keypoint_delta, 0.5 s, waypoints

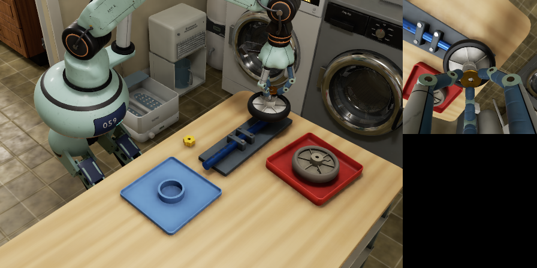R 218 720 1050, 0 100 0, 68 0 74, 30, tips 0 -22 145, 21 12 146, -20 12 145. Camera 861, 2 65 76, 100 -3 0

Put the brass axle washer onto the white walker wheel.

R500503498510501510490501488t500513494i480488489m518491491
